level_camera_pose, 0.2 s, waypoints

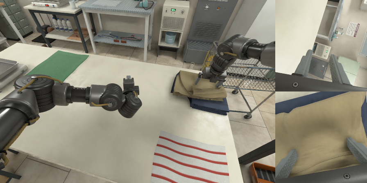R 420 560 566, 5 98 19, 97 0 -25, 108. L -46 472 496, -8 29 95, -2 -96 29, 38. Base. Head -5 48. Camera 1475, 0 74 67, 100 0 0
R605640392505598519597500475108 L489618374492529595498404529038 B500500500 E500500

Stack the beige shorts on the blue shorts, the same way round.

R604640388505598518597500475108
